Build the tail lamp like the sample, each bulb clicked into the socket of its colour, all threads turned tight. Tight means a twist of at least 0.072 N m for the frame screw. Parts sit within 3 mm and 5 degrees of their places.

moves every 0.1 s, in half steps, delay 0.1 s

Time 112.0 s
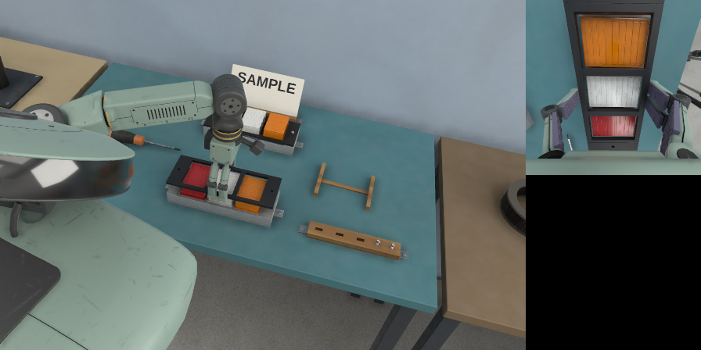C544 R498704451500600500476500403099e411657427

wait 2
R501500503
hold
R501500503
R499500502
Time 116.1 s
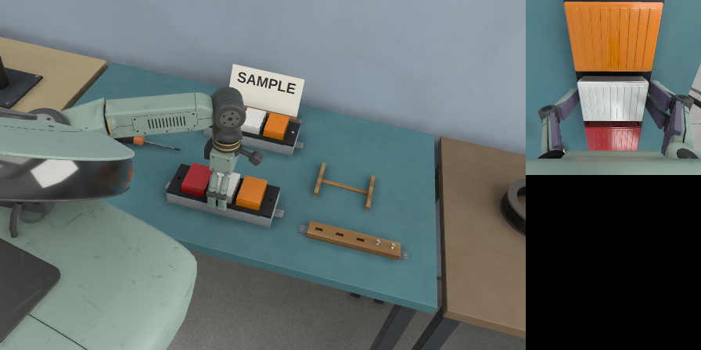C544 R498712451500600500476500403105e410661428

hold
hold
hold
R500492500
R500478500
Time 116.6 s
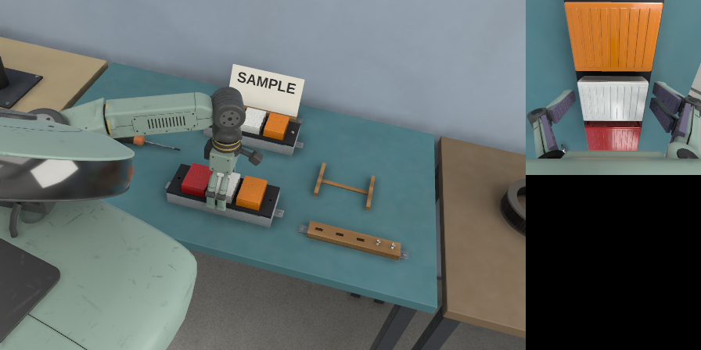C544 R497712451500600500476500403114e410661428

R500466500
R500464500
R500472500
hold
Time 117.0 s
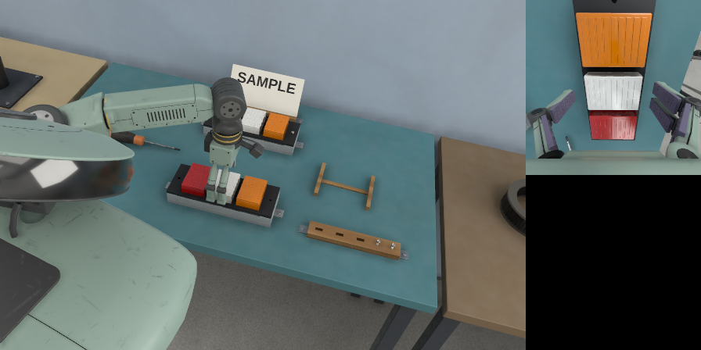C544 R497706451500600501476501403114e411658427

hold
hold
R500494500500500500460
R503486499500500500460
R517476496500500500460
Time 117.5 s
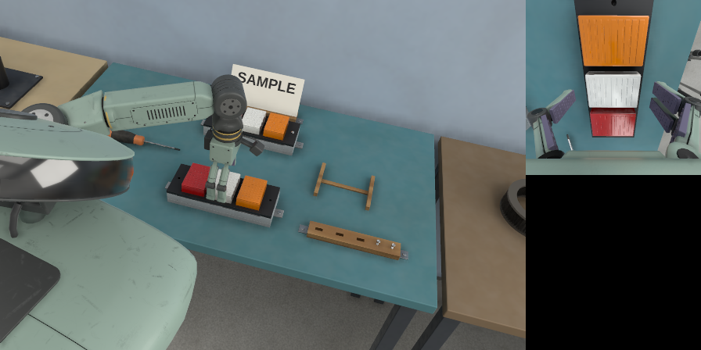C544 R497704451500600500476500403114e411657427

R537470489500500500460
R572470477500500500460
R601472467500500500460
R621478460500502500460
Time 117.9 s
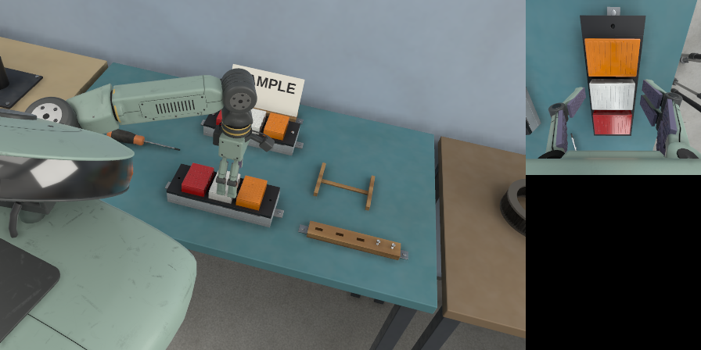C544 R505699449500600500477500403084e418653429

R631484457500502500460
R630490459500500500460
R633494458500500500467
R631496457
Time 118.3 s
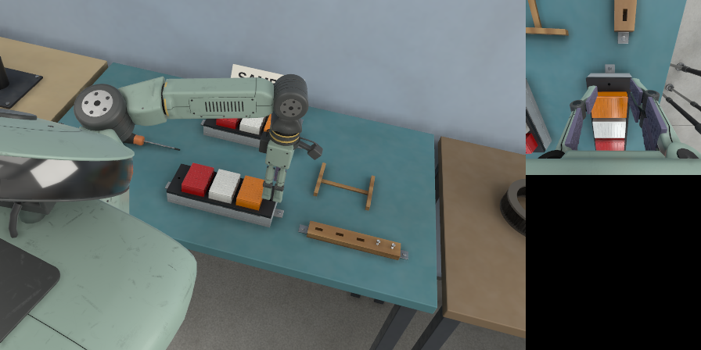C544 R531695440499600500476500403048e442648435

R631500457
R630502459
R633506458
R632508460
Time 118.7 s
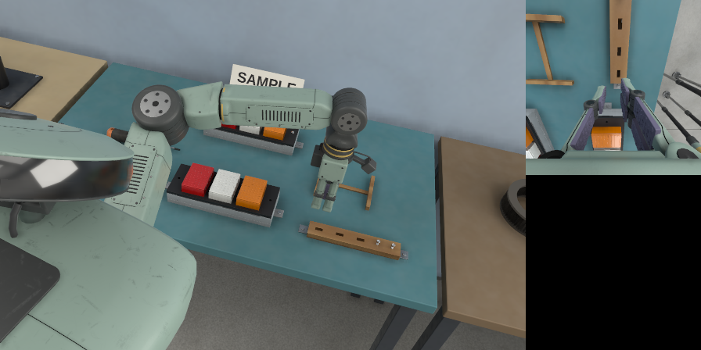C544 R558695431499600500476500403024e469647434

R633512458
R628520458
R623526461
R598534470
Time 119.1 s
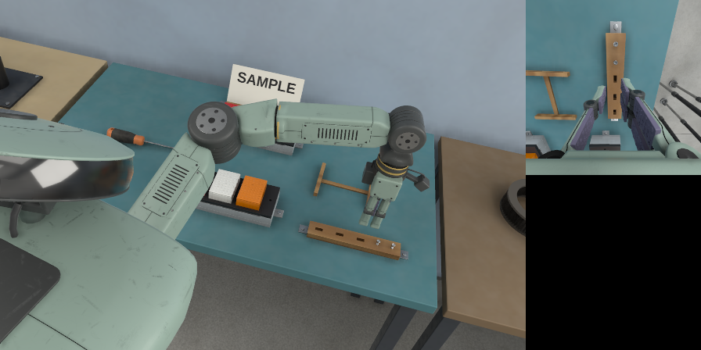C544 R584697422499600500476499403024e496649426

R565538483
R533534494
R511528500
R501516503
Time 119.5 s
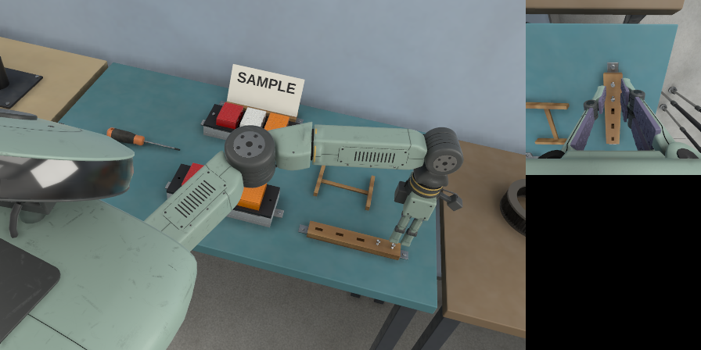C544 R599704418499600500476500403024e510654418

R499506502499500497500
hold
hold
R499514502
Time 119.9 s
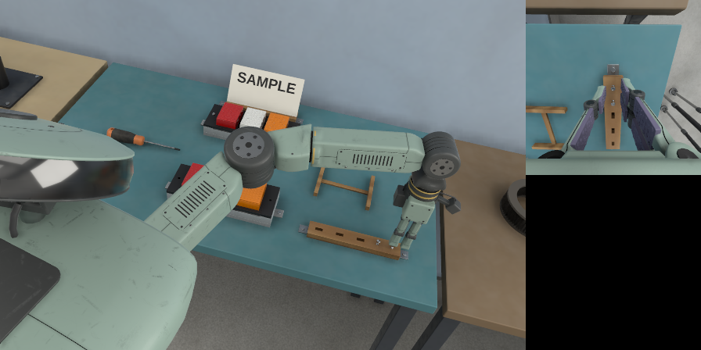C544 R600705418500600499476500403024e510655419

R499526502
R499534502502500501500
R500530500
R501520498
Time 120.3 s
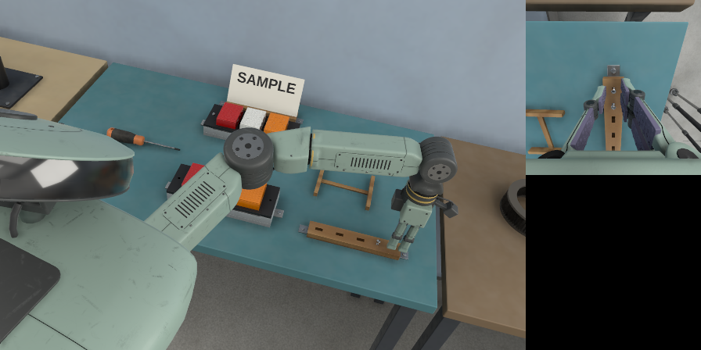C544 R599710418500600500476500403024e509657420

hold
hold
hold
R500500500500500500483
hold
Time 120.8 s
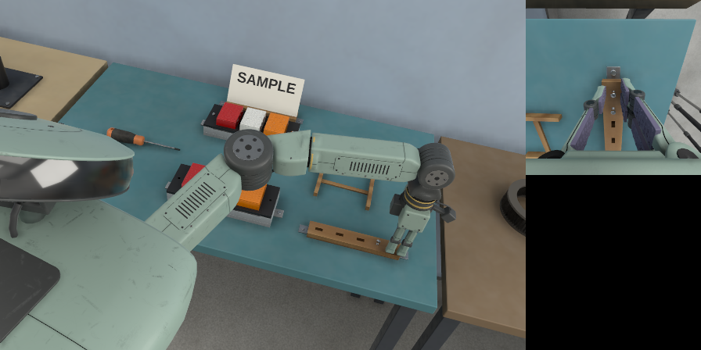C544 R600712418500600500476500403024e509658420

hold
hold
hold
hold
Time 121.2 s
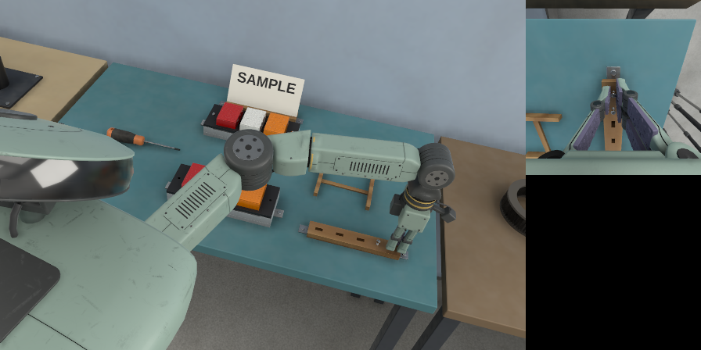C544 R600712418500600500476500403008e509658420

hold
hold
R500496500
R500488500
R500478500
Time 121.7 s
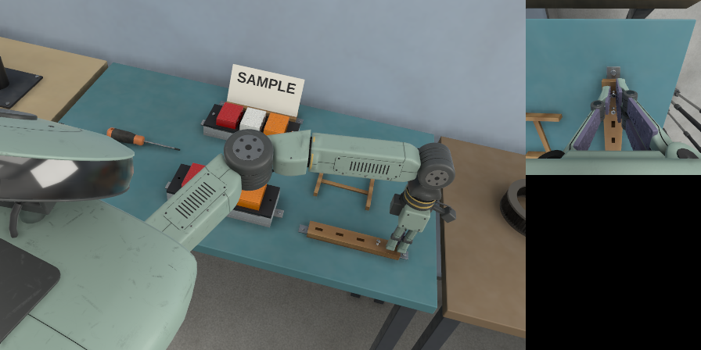C544 R600712418500600500476500403008e509658420

R500470500
R490458503501500496500
R475444509506500490500
R447438524514500480500
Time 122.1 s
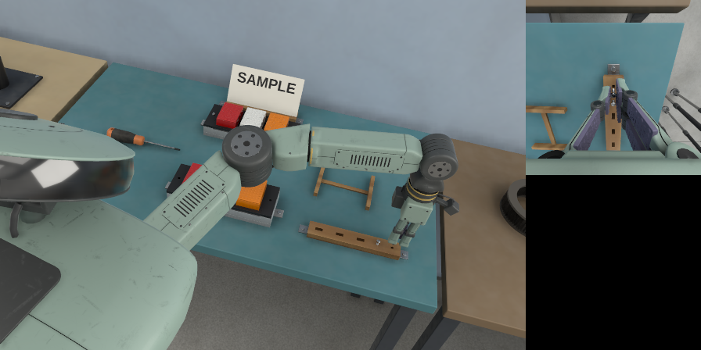C544 R598705418502600501476502403008e509655420

R416444533520500471500e365464563
R391456543523500470500e339486569
R379468544519500475500e333498556
R376478546511500483500
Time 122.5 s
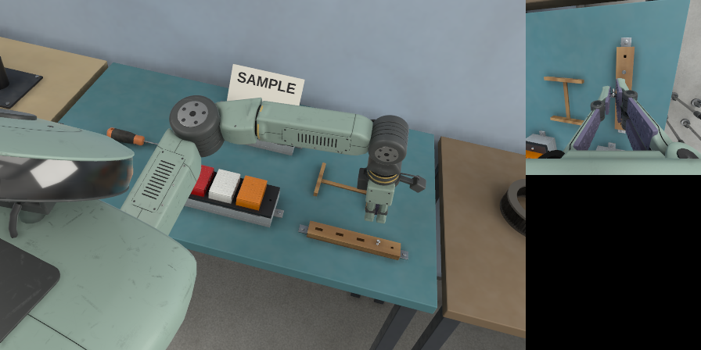C544 R580694425521597516478520405008e484648431

R375488545
R372494546497500503500
R369500547490500513500
R373508544482500523500
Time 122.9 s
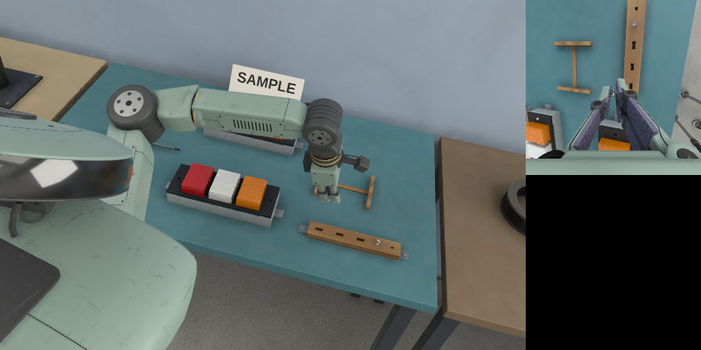C544 R554692434525595518479524405008e454649436

R375518543476500533500
R396526534476500533500
R428534523481500527500
R455536515486500518500e494504500
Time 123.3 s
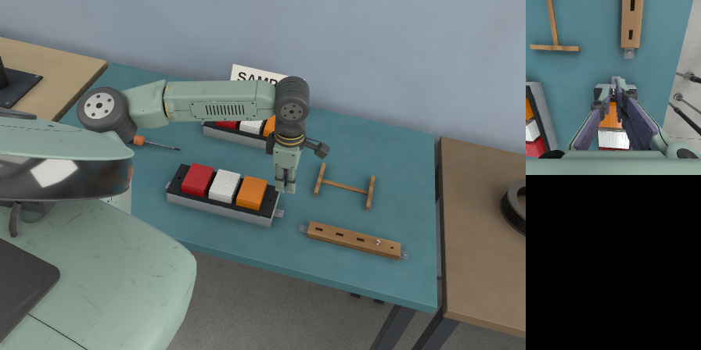C544 R531695442506600504476505403008e439651436

R483532506494500510500
R495520502
R502510501
R502502501
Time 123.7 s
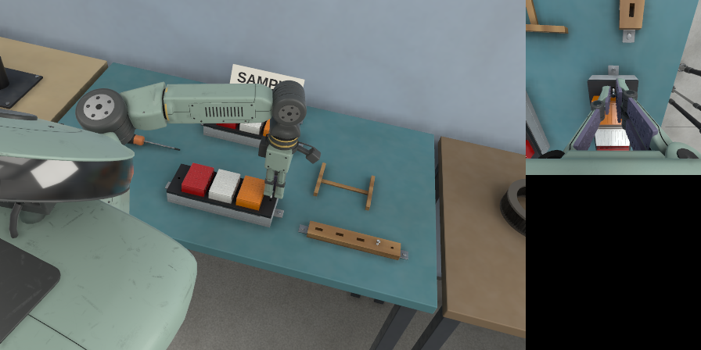C544 R527701443500600500476500403008e438652436

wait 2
R500502500
R498508499
R498512499
R500512500
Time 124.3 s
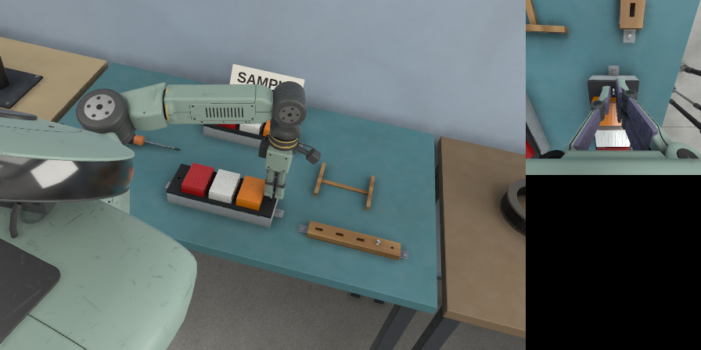C544 R528701443500600500476500403008e438652436

R500512500
R500512500
R500512500
R500512500
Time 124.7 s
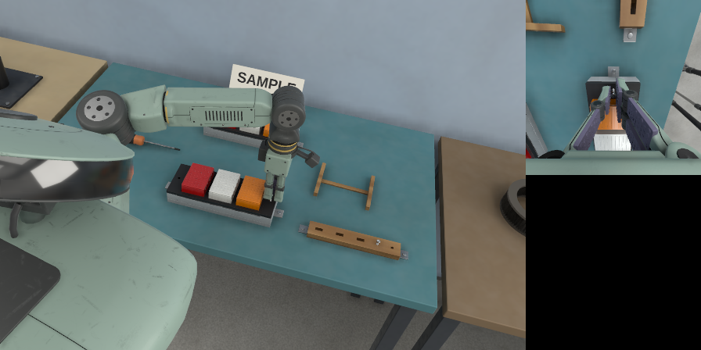C544 R528704443500600500476500403008e438654436

R500512500
R500512500
R500512500
hold
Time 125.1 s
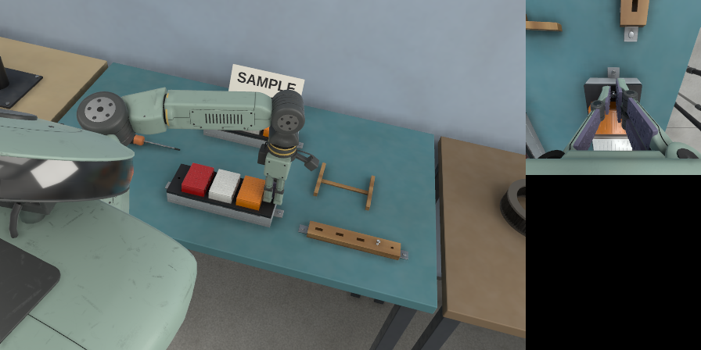C544 R528706443500600500476500403008e438655437

hold
hold
R500498500500500500516
hold
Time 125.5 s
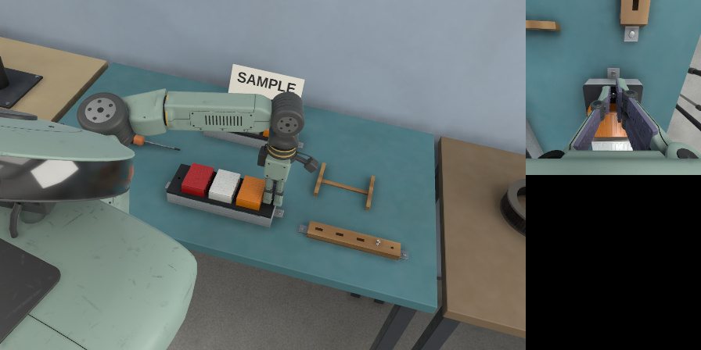C544 R528707443500600500476500403008e438655437

hold
R500500500
hold
hold
